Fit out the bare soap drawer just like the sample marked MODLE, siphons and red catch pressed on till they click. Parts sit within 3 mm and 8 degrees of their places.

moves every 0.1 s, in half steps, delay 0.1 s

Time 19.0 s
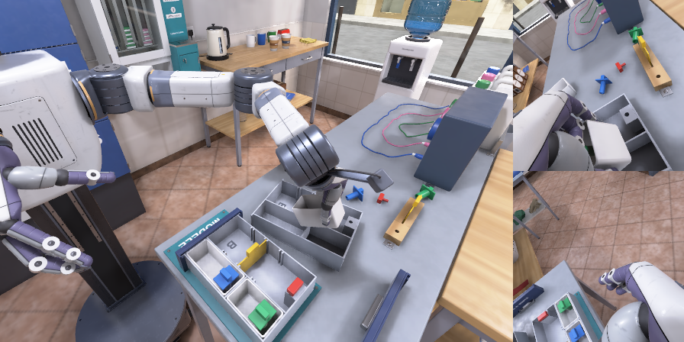C538 R447561307579556524502536407096t515488623i521606624m504606625r487607622l472604602e367522250 L542599343510599495446501416033t515486624i515422625m506455562r490457556l478458551e499555403

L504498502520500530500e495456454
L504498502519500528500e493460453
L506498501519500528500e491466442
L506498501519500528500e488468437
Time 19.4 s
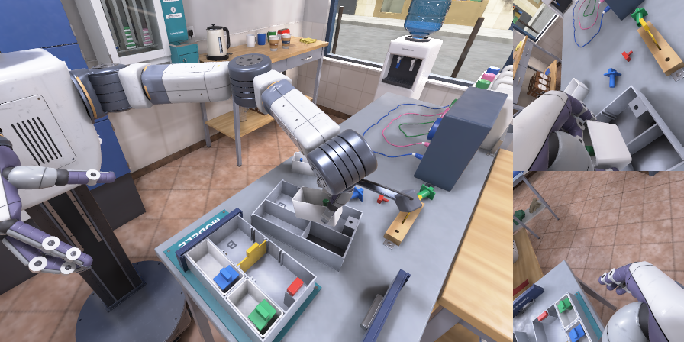C538 R447561307579556524502536407096t515488623i521606624m504606625r487607622l472604602e367522250 L542598344486598510446501416033t516486624i515422625m506455562r490457556l478458551e498546393

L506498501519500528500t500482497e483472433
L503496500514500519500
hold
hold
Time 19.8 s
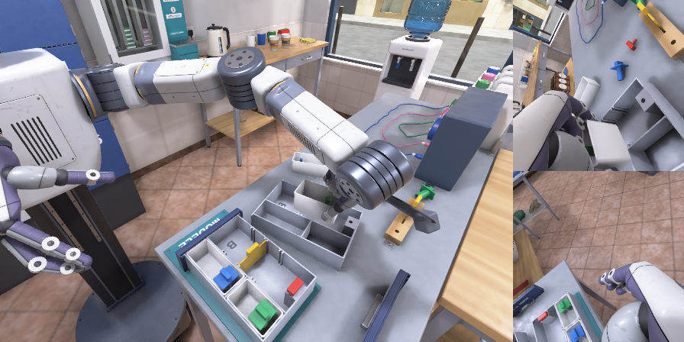C538 R447561307579556524502536407096t515488623i521606624m504606625r487607622l472604602e367522250 L542597344471593521446502416032t515486624i515422625m506455562r490457556l478458551e496541381

hold
hold
L500522500
L502544499501500502500
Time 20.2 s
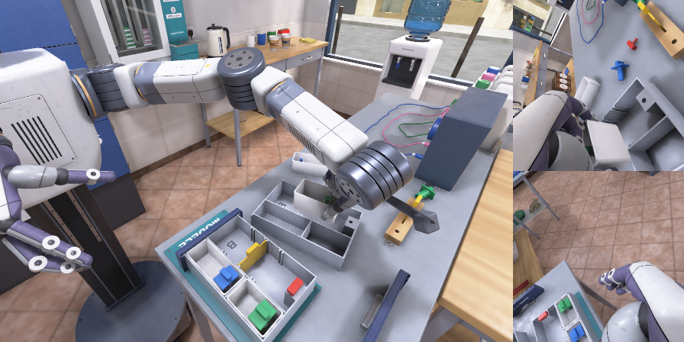C538 R447561307579556524502536407096t515488623i521606624m504606625r487607622l472604602e367522250 L542597345470593521446502416032t515486624i515422625m506455562r490457556l478458551e495541381

L502556499502500503500
L502556499
L501548502501502502500e500520490
L501534502e500512490
